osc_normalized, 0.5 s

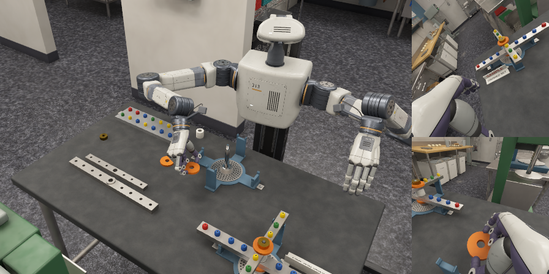R 631 -102 112, 8 52 -85, 99 -12 2, 32, tips 16 15 109, 16 79 109, 6 45 66, -10 42 59, -22 41 53. L 557 383 213, 0 0 -100, -100 0 0, 96, tips 15 12 123, 21 -106 124, 4 -106 125, -13 -107 122, -28 -104 102. Base. Camera 1465 308 971, -73 -32 -61, -41 91 2

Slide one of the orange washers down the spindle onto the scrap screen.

[-0.579, 0.272, 0.160, 0.006, 0.004, 0.438, 0.65, 0.000, 0.000, 0.000, 0.000, 0.000, 0.000, 0.000, 0.000, 0.000, 0.000, 0.000, 0.000, 0.000, 0.000, 0.000, 0.000, 0.000, 0.000, 0.000, 0.000, 0.000, -1.00, 0.000, 0.000, 0.000, 0.000, 0.000, 0.000, 0.000, 0.000, 0.000, 0.000, 0.000, 0.000, 0.000, 0.000, 0.000, 0.000, 0.000, 0.000]
